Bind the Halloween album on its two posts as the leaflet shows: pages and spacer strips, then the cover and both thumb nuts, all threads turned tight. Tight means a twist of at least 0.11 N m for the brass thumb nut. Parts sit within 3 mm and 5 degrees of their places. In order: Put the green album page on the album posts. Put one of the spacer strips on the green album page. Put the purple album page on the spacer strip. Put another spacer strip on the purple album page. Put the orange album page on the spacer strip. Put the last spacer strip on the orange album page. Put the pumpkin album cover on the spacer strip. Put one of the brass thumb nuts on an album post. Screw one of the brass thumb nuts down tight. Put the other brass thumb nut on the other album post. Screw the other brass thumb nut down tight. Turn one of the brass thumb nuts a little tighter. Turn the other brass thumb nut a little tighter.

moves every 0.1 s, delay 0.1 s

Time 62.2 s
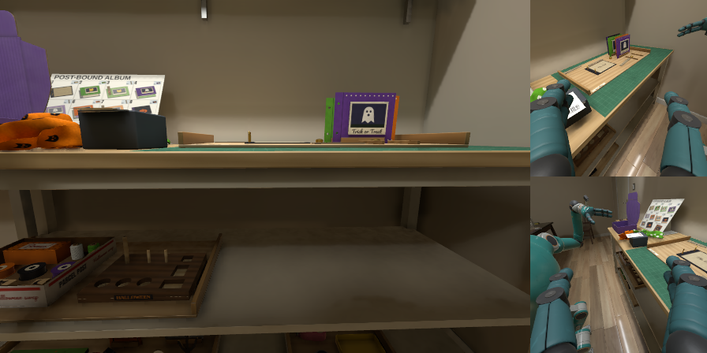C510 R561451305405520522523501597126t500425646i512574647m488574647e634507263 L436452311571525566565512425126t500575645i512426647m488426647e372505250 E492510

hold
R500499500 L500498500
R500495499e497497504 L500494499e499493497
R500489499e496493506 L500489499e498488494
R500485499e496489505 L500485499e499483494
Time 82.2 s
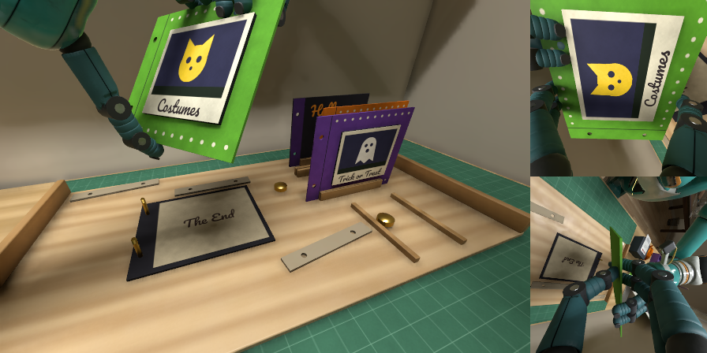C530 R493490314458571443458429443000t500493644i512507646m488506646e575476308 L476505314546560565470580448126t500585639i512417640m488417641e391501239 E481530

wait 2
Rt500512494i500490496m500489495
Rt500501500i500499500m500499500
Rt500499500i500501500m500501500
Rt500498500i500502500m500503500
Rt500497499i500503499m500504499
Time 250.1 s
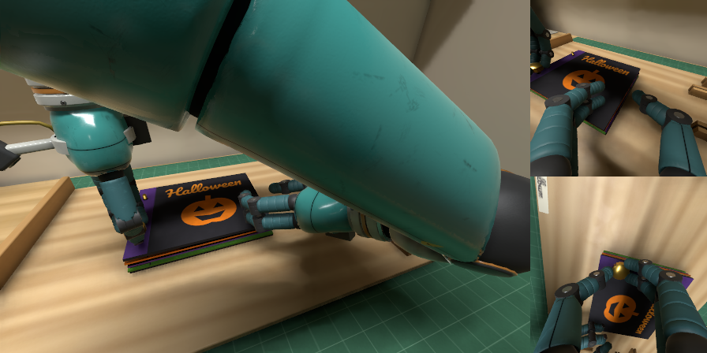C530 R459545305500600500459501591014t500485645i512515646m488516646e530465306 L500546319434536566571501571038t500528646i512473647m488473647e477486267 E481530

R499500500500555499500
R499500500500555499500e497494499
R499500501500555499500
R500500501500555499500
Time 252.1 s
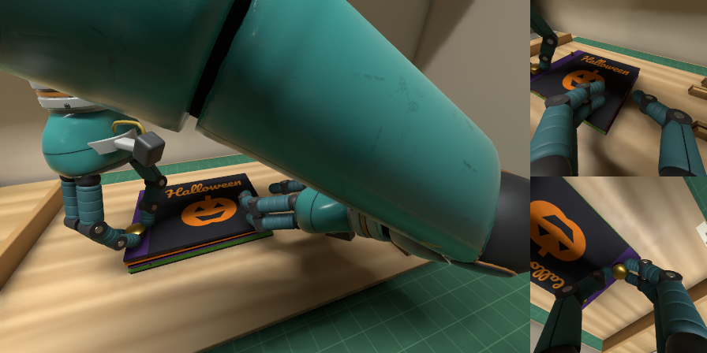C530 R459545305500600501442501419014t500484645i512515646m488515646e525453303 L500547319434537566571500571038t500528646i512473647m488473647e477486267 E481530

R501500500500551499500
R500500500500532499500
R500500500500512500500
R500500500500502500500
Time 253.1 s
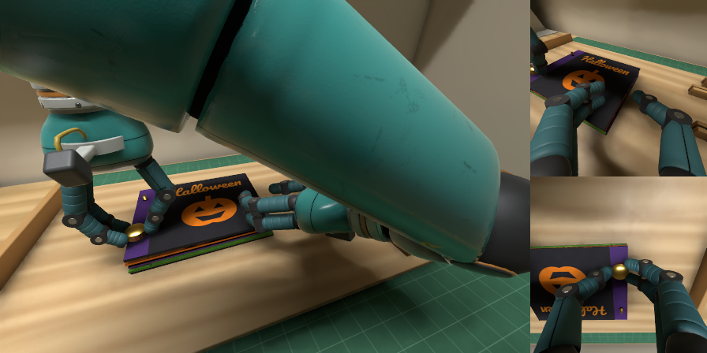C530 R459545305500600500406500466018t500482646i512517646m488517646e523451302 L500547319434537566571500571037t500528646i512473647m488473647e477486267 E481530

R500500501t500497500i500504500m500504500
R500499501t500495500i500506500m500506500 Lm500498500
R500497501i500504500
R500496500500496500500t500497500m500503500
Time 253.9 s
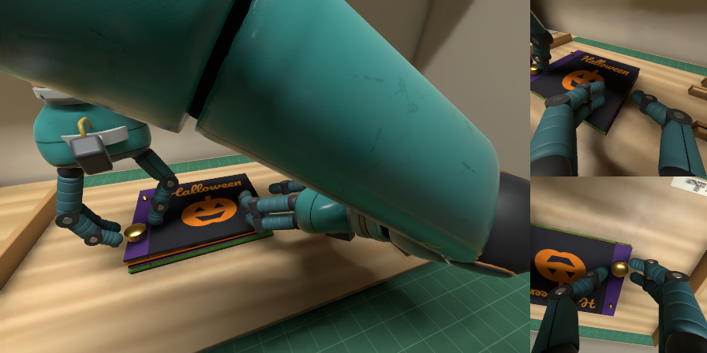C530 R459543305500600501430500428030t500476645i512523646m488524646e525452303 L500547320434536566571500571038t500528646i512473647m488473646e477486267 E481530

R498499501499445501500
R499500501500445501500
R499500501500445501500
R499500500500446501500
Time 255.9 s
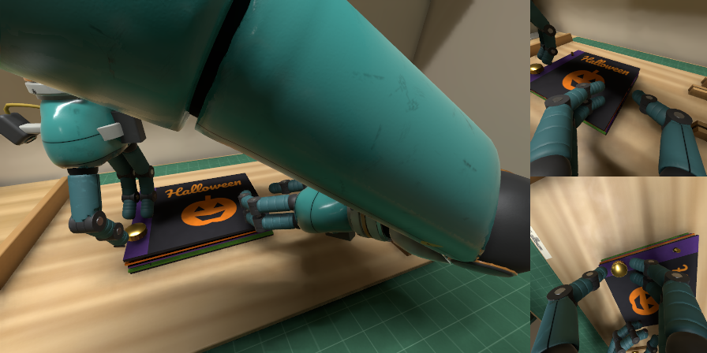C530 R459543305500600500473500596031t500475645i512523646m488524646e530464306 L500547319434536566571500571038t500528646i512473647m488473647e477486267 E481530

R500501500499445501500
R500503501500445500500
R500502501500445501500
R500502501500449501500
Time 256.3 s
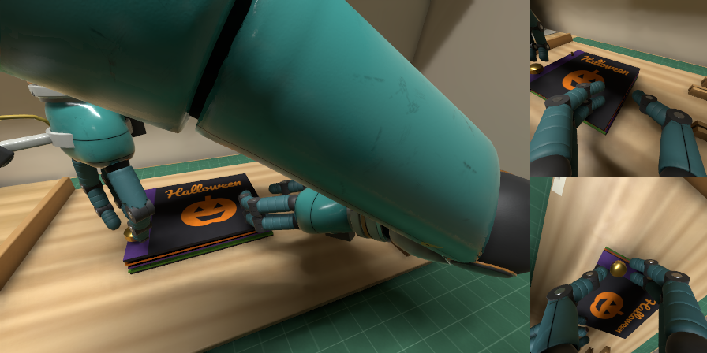C530 R459544305500600500411500545031t500475645i512523646m488524646e530466306 L500547319434536566571500571038t500528646i512473647m488473647e477486267 E481530

R501502501500468500500
R500501500500488500500
hold
hold
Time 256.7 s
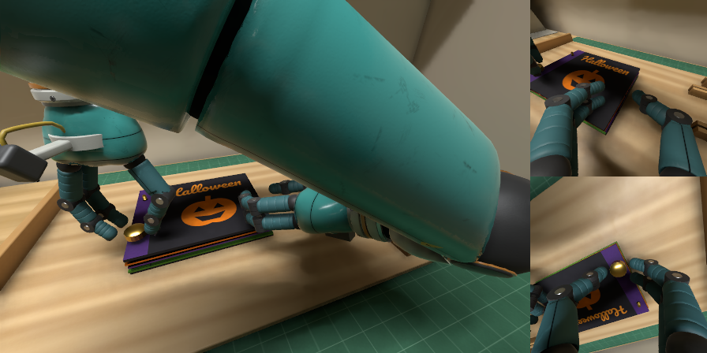C530 R459544305500600500400500507031t500475645i512523646m488524646e530466306 L500547319434537566571500571038t500528646i512473647m488473647e477486267 E481530

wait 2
R501501500
R501505499
R501509499
hold
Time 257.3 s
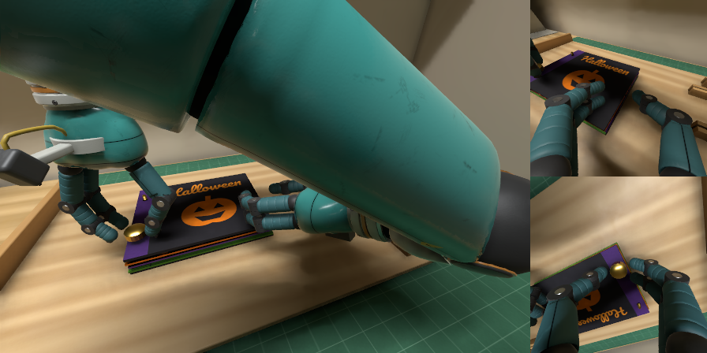C530 R459546305500600500400500507031t500475645i512523646m488524646e530467306 L500547319434536566571500571038t500528646i512473647m488473647e477486267 E481530

R500502501
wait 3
R500501501
R500502501
hold
Lm500498500
Rt500500501i500501501
hold
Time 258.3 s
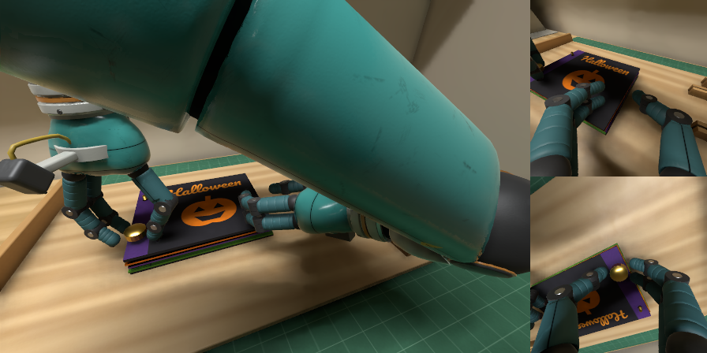C530 R459547305500600500400500507031t500476646i512524647m488524646e530468306 L500547320434536566571500571038t500528646i512473647m488473646e477486267 E481530

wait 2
R500500500t500504500i500495499m500496500
R500499500t500505500i500494500
R499498501t500505500m500495500
R499497501t500505500i500495500m500495500 Lm500499501
Rt500501500i500494500m500495500
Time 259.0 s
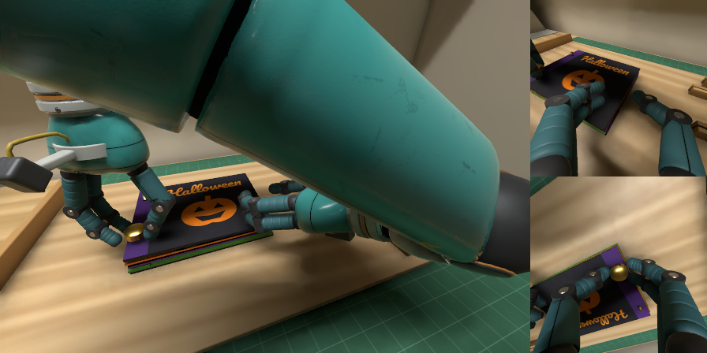C530 R459546305500600500400500507022t500480646i512519647m488519646e530467306 L500547319434536566571501571038t500528646i512473647m488473646e477486267 E481530

Rm500495500
Ri500495500m500495500 Lm500499501
R500500500500503500500t500506498i500496499m500497499
R500500500500523499500t500517493i500489495m500490496
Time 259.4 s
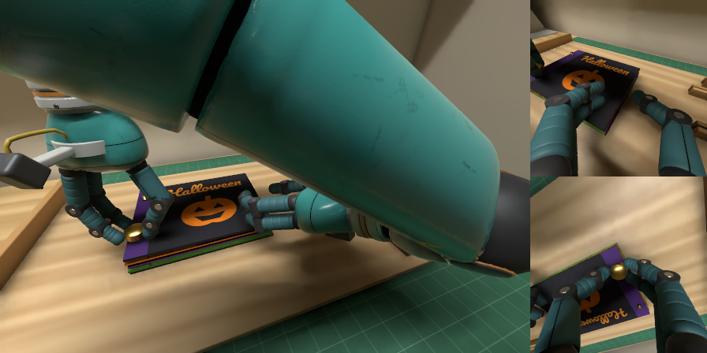C530 R459545305500600500400500508018t500479646i512514647m488515647e530467306 L500547319434537566571500571038t500528646i512473647m488473647e477486267 E481530

R501500500500544499500t500527487i500483491m500483492e498496500
R500500501500553499500t500528486i500480491m500480491
R500500501500556499500i500481491m500479490
R500500501500555499500
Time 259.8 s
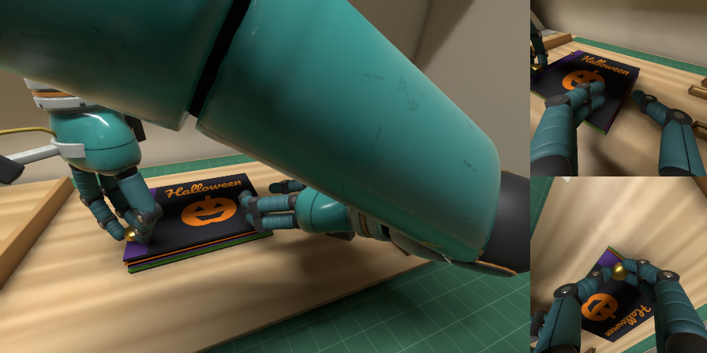C530 R459546305501600500425501567014t500483645i512513646m488515646e530466306 L500546319434536566571501571038t500528646i512473647m488473647e477486267 E481530

R501500501500555500500
R501500501500556499500
R501500500500555499500
R501500500500555499500e499494499
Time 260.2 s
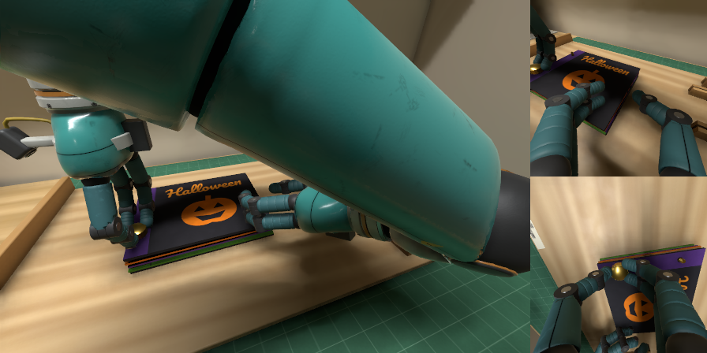C530 R459546305500600500500500600013t500483645i512513646m488515646e530465306 L500546319434537566571500571038t500528646i512473647m488473647e477486267 E481530

R501500500500555499500
R501500500500555499500
R501500500500554499500
R501500500500555499500
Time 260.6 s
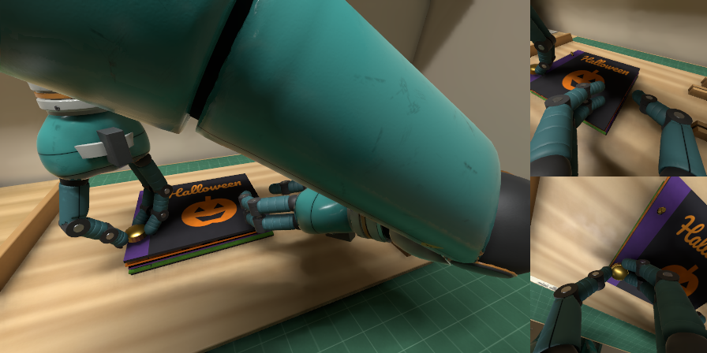C530 R459546305499600500574500567013t500483645i512512646m488515646e529464306 L500547319434537566571500571038t500528646i512473647m488473647e477486267 E481530

R501500499500555499500
R501500499500556499500
R501500499500555499500
R501500499500555499500e497493499
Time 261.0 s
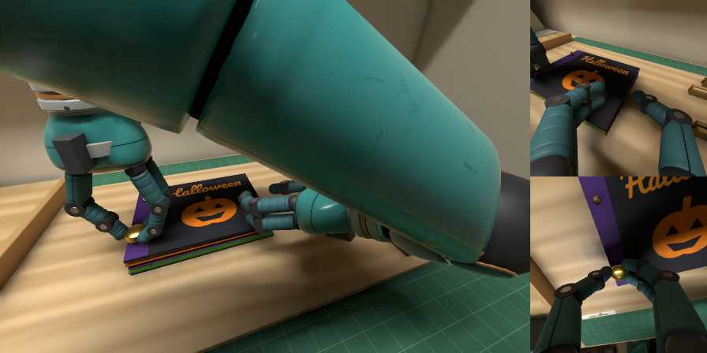C530 R459546305499600501600501490013t500483645i512512646m488515646e529462305 L500547319434537566571501571038t500528646i512473647m488473647e477486267 E481530

R500500499500556499500
R500500499500555499500
R500500499500554500500
R500500499500555500500
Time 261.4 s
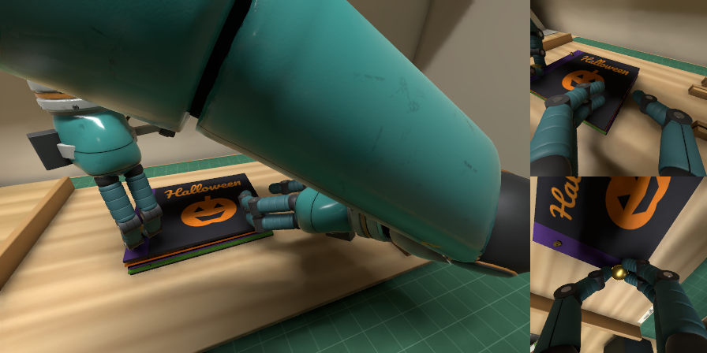C530 R459546305500600501559501419013t500483645i512512646m488515646e528460305 L500547319434537566571501571038t500528646i512473647m488473647e477486267 E481530

R500500499500555499500
R499500499500555499500
R499500500500555499500e495492497
R499500500500555499500
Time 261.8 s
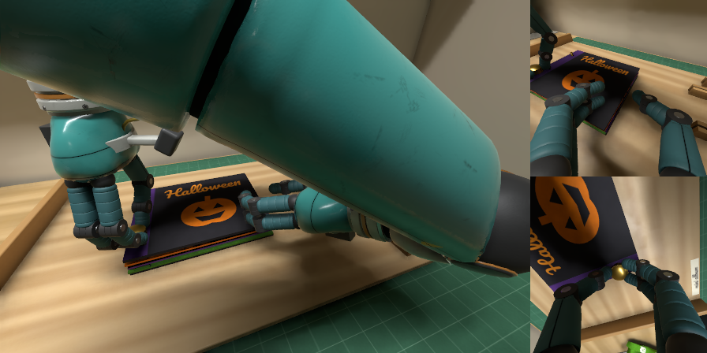C530 R459546305500600501479501402013t500483645i512512646m488515646e526457304 L500547319434536566571501571038t500528646i512473647m488473647e477486267 E481530

R499501500500555499500
R499501500501555500500
R499500501501551499500
R499500501500532499500
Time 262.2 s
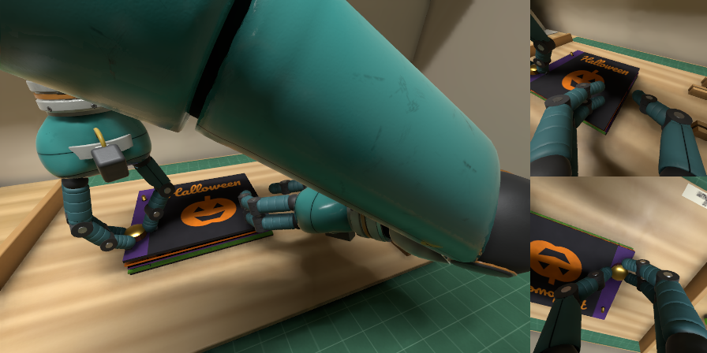C530 R459546305500600501414501448013t500483645i512512646m488515646e525454303 L500547319434536566571501571038t500528646i512473647m488473647e477486267 E481530

R500501501500512500500
hold
R500500501
Rt500520491i500486494m500484493
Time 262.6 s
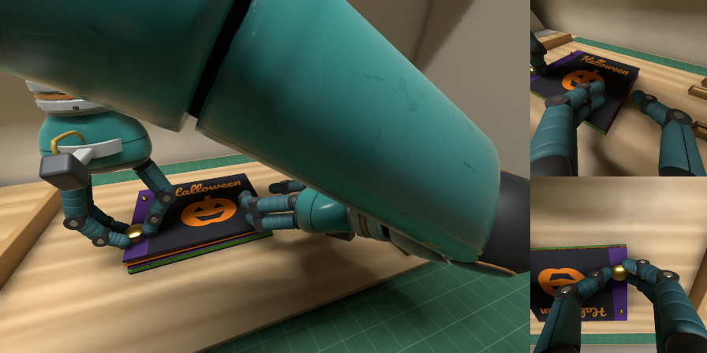C530 R459546305500600500406500466015t500482645i512513646m488516646e525454303 L500547319434536566571501571038t500528646i512473647m488473647e477486267 E481530

Rt500507497i500495498m500494498
Rt500499500i500501500m500501500
Rt500498500i500502500m500502500
Rt500497500i500503500m500503500
Rt500496500i500503500m500504500
R500500501t500494500i500509500m500506500
R500498501t500497500i500509500 Lm500499500
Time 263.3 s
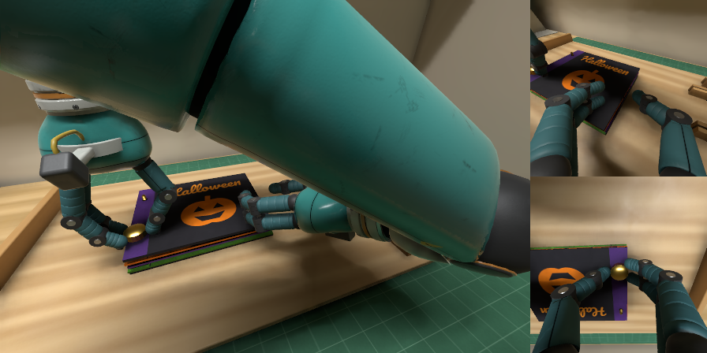C530 R459546305500600500406501466023t500478645i512517646m488519646e525454303 L500547319434536566571501571038t500528646i512473647m488473647e477486267 E481530

R500496500500496500500t500498500i500506500 Lm500499500
R500496500500477500500i500502500 Lm500499500
R500498500499456501500 Lm500500501
R500500500499447501500
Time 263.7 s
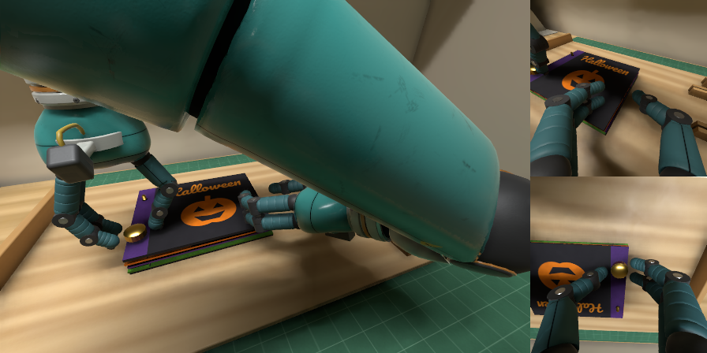C530 R459544305501600501417501445031t500475645i512524646m488523646e526454304 L500547319434536566571500571038t500528646i512473647m488473646e477486267 E481530

R500500500500445501500
R500500501500445501500
R499500501500444501500
R500500501500444501500 Lm500500499
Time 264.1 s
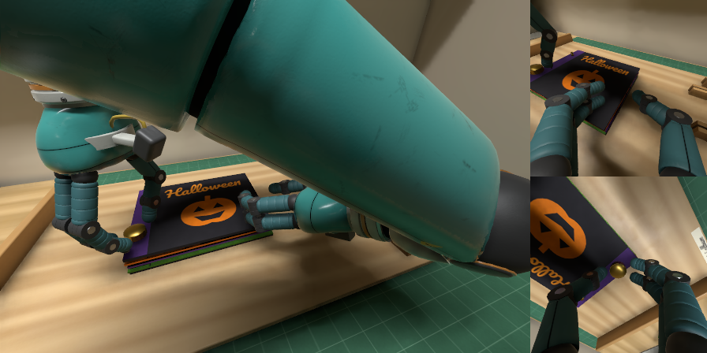C530 R459544305500600501485501401031t500475645i512524646m488524646e527457305 L500547319434536566571501571038t500528646i512473647m488473647e477486267 E481530

R500501500499445500500
R500501500500445500500
R499500500500445501500 Lm500500501
R500500501500445501500 Lm500500501
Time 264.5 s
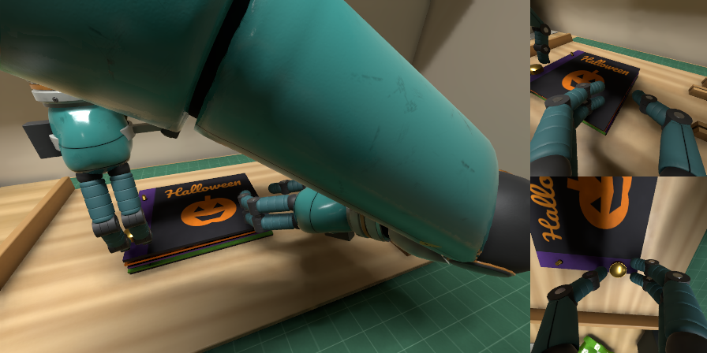C530 R459544305500600501564501423031t500475645i512524646m488524646e529460305 L500547320434536566571500571038t500528646i512473647m488473646e477486267 E481530

R500500501499446501500e501502501
R500500500499445501500
R500500500500445501500
R500500500500445501500
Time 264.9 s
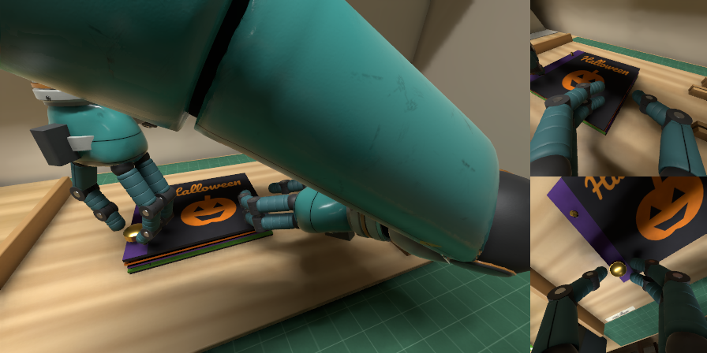C530 R459544305499600500600501495031t500475645i512524646m488524646e529461306 L500546320434536566571501571038t500528646i512473647m488473646e477486267 E481530

R500501501500445501500
R500501501500445501500
R500500500500445500500
R499500500500445500500
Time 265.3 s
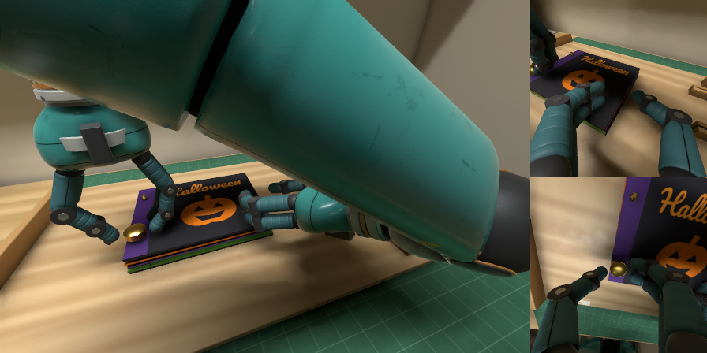C530 R459544305500600500570500571031t500475645i512524646m488524646e530463306 L500546320434536566571501571038t500528646i512473647m488473646e477486267 E481530

R499500500499445501500
R500500500499445501500
R501500501500445501500e500500500 Lm500500501
R500501500500444501500
